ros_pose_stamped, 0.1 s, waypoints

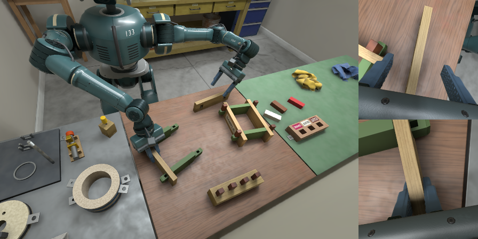R 588 85 30, 38 18 -91, 42 -91 0, 17. L 332 442 104, 15 -49 -86, -96 -29 0, 80. Base. Camera 883 55 634, -59 22 -78, 25 97 8
right_pose: {position: {x: 0.5875, y: 0.0852, z: 0.0299}, orientation: {x: -0.953, y: -0.209, z: -0.212, w: 0.048}}
right_gripper: {position: 0.0174}
left_pose: {position: {x: 0.3319, y: 0.4416, z: 0.1038}, orientation: {x: 0.774, y: -0.575, z: 0.213, w: 0.157}}
left_gripper: {position: 0.0795}
base: {forward: 0.0000, left: 0.0000, turn_left: 0.000}

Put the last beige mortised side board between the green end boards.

right_pose: {position: {x: 0.5864, y: 0.0861, z: 0.0290}, orientation: {x: -0.955, y: -0.204, z: -0.211, w: 0.044}}
right_gripper: {position: 0.0003}
left_pose: {position: {x: 0.3298, y: 0.4474, z: 0.0999}, orientation: {x: 0.773, y: -0.578, z: 0.210, w: 0.158}}
base: {forward: 0.0000, left: 0.0003, turn_left: 0.000}
